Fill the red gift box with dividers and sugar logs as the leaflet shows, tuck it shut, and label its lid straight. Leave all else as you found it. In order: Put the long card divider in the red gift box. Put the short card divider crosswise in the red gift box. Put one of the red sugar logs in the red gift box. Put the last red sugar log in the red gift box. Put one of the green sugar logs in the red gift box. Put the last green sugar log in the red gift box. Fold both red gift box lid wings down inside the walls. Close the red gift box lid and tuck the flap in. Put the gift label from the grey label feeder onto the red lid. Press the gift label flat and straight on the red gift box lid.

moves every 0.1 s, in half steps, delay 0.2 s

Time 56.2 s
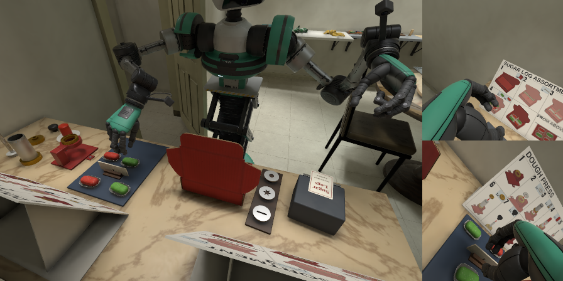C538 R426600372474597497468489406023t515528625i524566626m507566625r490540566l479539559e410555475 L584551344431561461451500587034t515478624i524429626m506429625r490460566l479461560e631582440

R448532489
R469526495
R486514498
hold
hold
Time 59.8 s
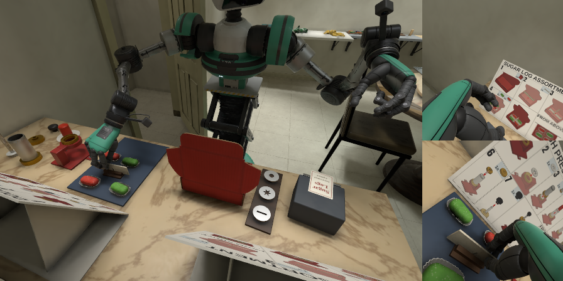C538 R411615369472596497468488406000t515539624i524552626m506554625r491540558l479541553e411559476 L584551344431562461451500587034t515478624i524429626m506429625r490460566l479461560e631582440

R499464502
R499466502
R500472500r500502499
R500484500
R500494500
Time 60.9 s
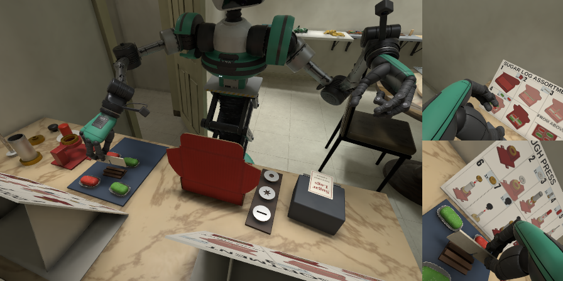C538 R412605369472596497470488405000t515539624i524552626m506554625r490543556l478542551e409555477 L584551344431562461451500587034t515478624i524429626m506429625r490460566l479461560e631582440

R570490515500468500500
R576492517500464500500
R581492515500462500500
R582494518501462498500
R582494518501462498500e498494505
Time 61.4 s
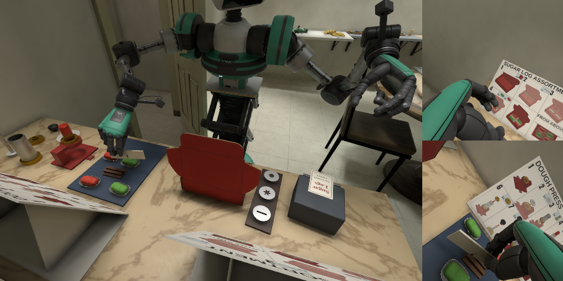C538 R429603372473596489496488401000t515539624i524552626m506554625r490543556l478542551e408555480 L584551344431561461451500587034t515478624i524429626m506429625r490460566l479461560e631582440

R581494515501462498500e498490499
R581494515501462498500
R582496513501462498500
R580494504500462500500
R578496494500462500500
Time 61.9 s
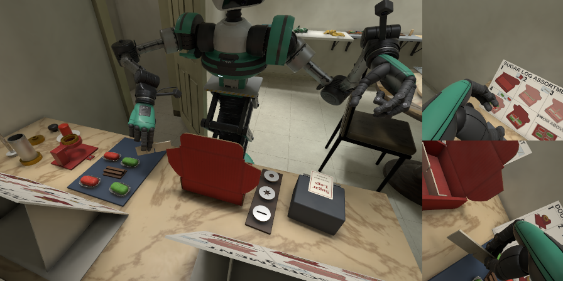C538 R451601376479596481530488405000t515539624i524552626m506554625r490543556l478542551e408554480 L584551344431562461451500587034t515478624i524429626m506429625r490460566l479461560e631582440

R576498482501462498500
R576498473501462498500
R576498469500462500500e531496451
R576498469500462500500e534496450
R574498468499462497500e539500449
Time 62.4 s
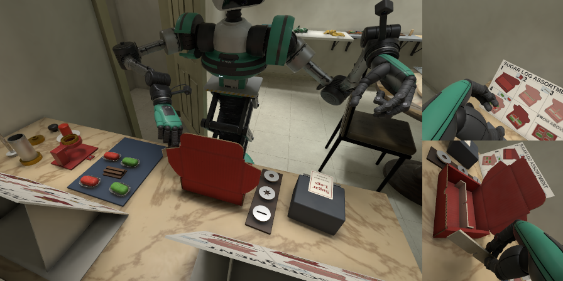C538 R472601372486596475561489421000t515539624i524552626m506554625r490543556l478542551e414555469 L584551344431562461451500587034t515478624i524429626m506429625r490460566l479461560e631582440

R574502468499462497500
R572500463498462499500
R569504459500462500500
R564506457500464500500
R557508458500468500500
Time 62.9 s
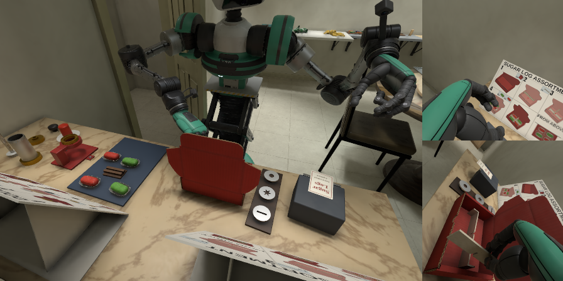C538 R492601363496596472584488447000t515539624i524552626m506554625r490543556l478542551e427556455 L584551344432562461451500587034t515478624i524429626m506429625r490460566l479461560e631582440

R542506466498474499500
R527504479498482499500
R513502491
hold
hold
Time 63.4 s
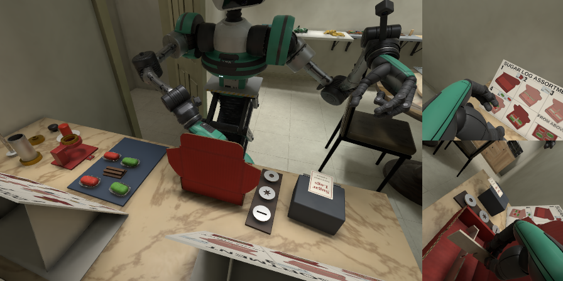C538 R504603354503596472594488468000t515539624i524552626m506554625r490543556l478542551e440559447 L584551344431562461451500587034t515478624i524429626m506429625r490460566l479461560e631582440

hold
R498506499500506500500
R497516497500510500500
R496526494500514500500
R496528494499514497500e497504503
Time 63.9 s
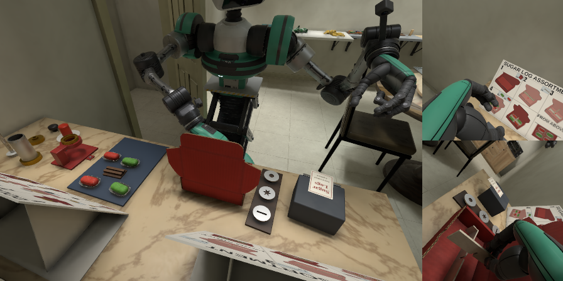C538 R504604354502596472593488465000t515539624i524552626m506554625r490543556l478542551e440560447 L584551344431562461451500587034t515478624i524429626m506429625r490460566l479461560e631582440

R499526497
R498522499500504500500
R499522502
R499520502t502509497i498495498m500497499
R500522500
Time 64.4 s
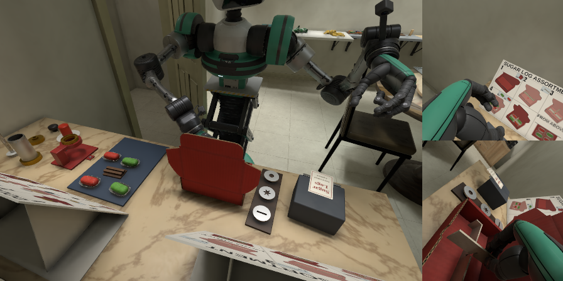C538 R503611353500596472590487458000t515539624i524552626m506554625r490543556l478542551e440561447 L584551344431562461451500587034t515478624i524429626m506429625r490460566l479461560e631582440

R500522500
R500520500
R500520500
R500516500
R500512500
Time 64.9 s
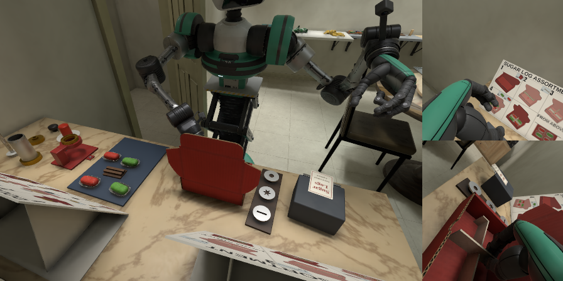C538 R503616353500596472590487458000t515539624i523552626m507554625r490543556l478542551e441564448 L584551344431562461451500587034t515478624i524429626m506429625r490460566l479461560e631582440

hold
hold
hold
Rt501505499i500497499m500498499
Rt499500500i500499500m500499500
Rt500499500i500501500m500501500
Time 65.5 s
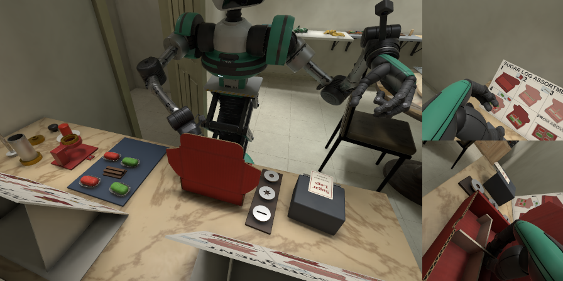C538 R503619353500596472590487458000t515539624i523552626m507554625r490543556l478542551e442565448 L584551344431562461451500587034t515478624i524429626m506429625r490460566l479461560e631582440

Rt500499500i500502500m500502500
Rt500498500i500503500m500503500
Rt500497500i499503500m500503500
Rt500498500
Rt501500500
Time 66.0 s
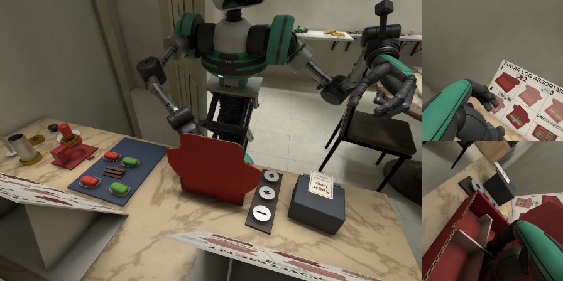C538 R503619353500596472590487458004t514536625i524555626m507557625r490543556l478542551e441565448 L584551344431562461451500587034t515478624i524429626m506429625r490460566l479461560e631582440

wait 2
Rt500498500i500505500m500503500r500499502l500499501
R502498501i501505500r500496503l501497503
R501488503r500498506l501498505
R500474504t500499500r500499504
R498460510t500495500i500504500m499504500r500500503l500500502
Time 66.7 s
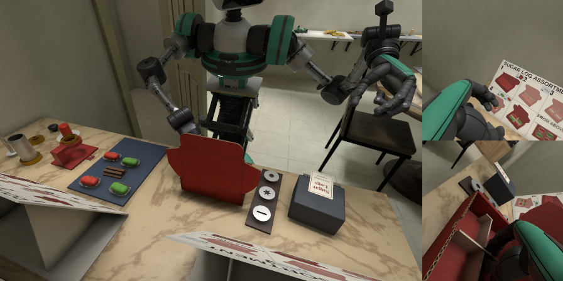C538 R503618353500596472590487458012t515534625i523560626m507561625r490540558l479540553e441565448 L584551344431562461451500587034t515478624i524429626m506429625r490460566l479461560e631582440

R493448519r500500502l500500503
R482442534t500496500r500500502e454468519
R471440553t500495500i500505500m500505500r500500502l500500503
R459444565503502499500r500500502
R450452565504504500500t500493500i500507500m500507500r500500502
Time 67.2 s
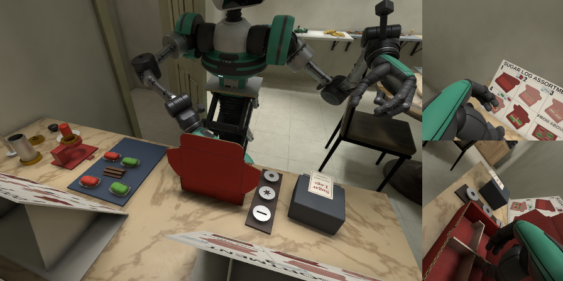C538 R501606358500596471590487458021t515529625i523565626m506565625r490540563l479539558e431558452 L584551344431561461451500587034t515478624i524429626m506429625r490460566l479461560e631582440

R444460556507510499500t500497500i500503500m500503500r500500502
R436470543512518497500t500493500i500506500m500507500
R431480530515524496500t500497500i500503500m500503500e463480538
R426486521518528495500t500492500i500507500m500507500e468478536
R424488518520530496500t500497500i500502500m500502500
